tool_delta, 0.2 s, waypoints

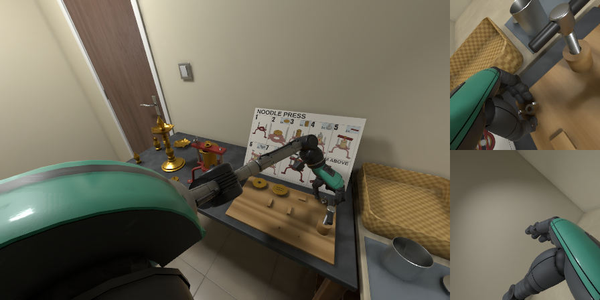R 545 144 -230, 12 -11 99, 97 -21 -14, 96, tips 15 -12 123, 21 106 124, 4 106 125, -13 107 122, -28 104 102. L 319 489 396, 1 100 0, -76 1 65, 28, tips 15 -26 124, 24 -68 125, 6 -70 125, -10 -40 65, -21 -39 59. Base. Head 52 29. Camera 520, -4 53 84, 100 8 0

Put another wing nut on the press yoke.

R500500500 L500500505500500500501t500502500i500499500m500501500r500500500l500500500 B500500500
